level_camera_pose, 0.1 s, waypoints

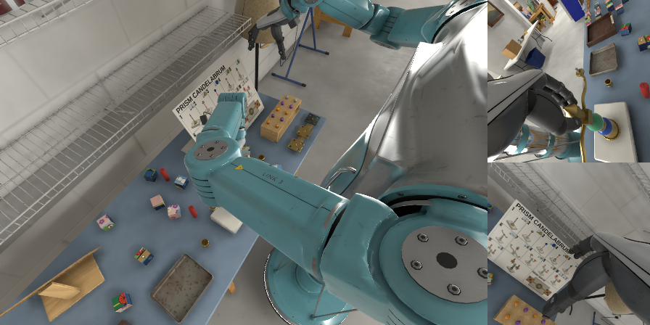R 62 458 740, 0 100 0, -85 0 52, 96, tips 15 -12 123, 21 106 124, 4 106 125. L -56 643 377, 0 100 0, 0 0 100, 20, tips 13 -27 124, 23 -63 125, 6 -63 125. Base. Camera 875, -2 83 56, 100 3 0
R515615435500600500415500552096t500500500i500500500m500500500 L486661344500600500500500600020t500500500i500500500m500500500 B500500500

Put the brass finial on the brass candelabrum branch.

L486661344500600500496500600005t502493499i500503499m500502499
